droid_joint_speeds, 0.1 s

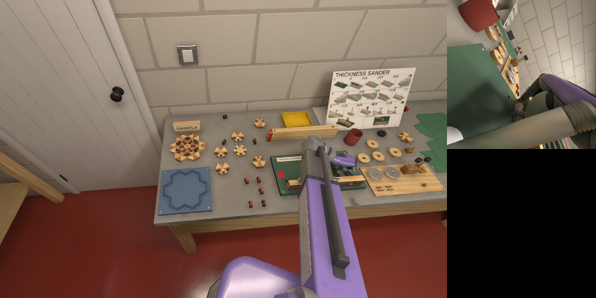R joints -3 72 136 -66 -85 79, 637 -162 46, -28 -51 -81, 38 -84 39, 0, tips 15 34 122, 16 63 122, 7 32 75, -9 29 69, -16 31 60. Torso joints 699. Base. Camera 27 196 831, 57 20 -80, 33 -94 0

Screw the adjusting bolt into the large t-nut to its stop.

[0.00, 0.00, -0.003, -0.02, 0.00, 0.03, 1.00, 0.002, 0.010, -0.005, 0.001, -0.017, -0.003, 0.000, 0.000, 0.000, 0.001, 0.012, 0.007, 0.000, 0.000, 0.000, -0.001, 0.000, 0.000, 0.00]
